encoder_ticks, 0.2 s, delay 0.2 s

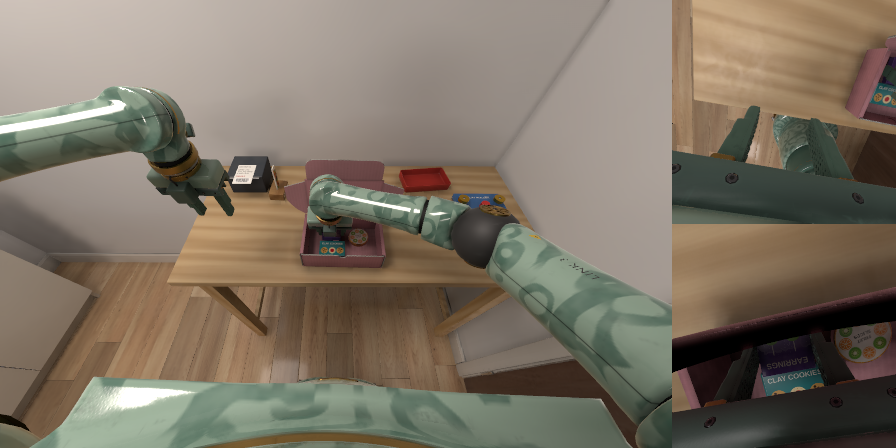R joints 68 0 -89 65 76 -89 95, 519 30 851, 26 -1 -97, 1 -100 1, 53. L joints 94 59 -93 116 115 -101 88, 438 270 1034, 9 -1 -100, 0 -100 1, 50. Torso joints 381. Base. Head 2 53. Camera 126 3 1409, 60 2 -80, 4 -100 0
2816,2054,1039,2785,2912,1041,3130,53,3122,2724,993,3367,3359,899,3050,50,381,0,0,2048,2071,2651

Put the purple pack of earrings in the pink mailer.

2806,2047,1035,2764,2896,1062,3115,51,3121,2723,993,3364,3360,899,3048,50,381,0,0,2048,2071,2651
